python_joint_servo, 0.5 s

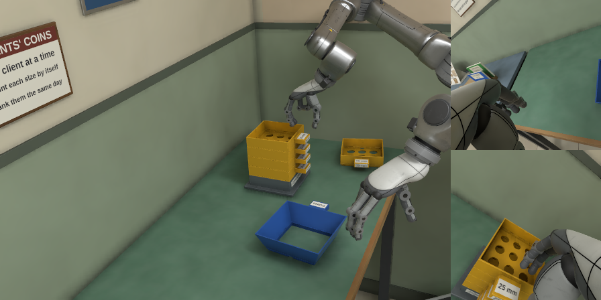R joints 117 85 -109 120 -104 84 -76, 524 -350 220, 0 0 -100, 67 -75 0, 53, tips 13 16 134, 26 85 136, 7 85 135, -11 43 71. L joints 65 67 -45 135 63 -94 76, 580 215 240, 0 0 -100, -100 0 0, 104, tips 9 10 133, 25 -112 135, 6 -113 135, -11 -113 131. Torso joints 639. Base. Camera 1003 924 807, -16 -89 -44, -97 22 -10
right.servo_j([2.046, 1.480, -1.905, 2.098, -1.818, 1.468, -1.321])
right.gripper.move(0.053)
right.move_thumb(0.013, 0.016, 0.134)
right.move_index(0.026, 0.085, 0.136)
right.move_middle(0.007, 0.085, 0.135)
right.move_ring(-0.011, 0.043, 0.071)
left.servo_j([1.139, 1.177, -0.793, 2.353, 1.095, -1.640, 1.325])
left.gripper.move(0.104)
left.move_thumb(0.009, 0.010, 0.133)
left.move_index(0.025, -0.112, 0.135)
left.move_middle(0.006, -0.113, 0.135)
left.move_ring(-0.011, -0.113, 0.131)
torso.move(0.639)
base.move(0.000, 0.000, 0.000)

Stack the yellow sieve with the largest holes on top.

right.servo_j([2.032, 1.412, -1.977, 2.169, -1.586, 1.754, -0.573])
left.servo_j([1.142, 1.177, -0.792, 2.352, 1.097, -1.642, 1.325])
torso.move(0.638)
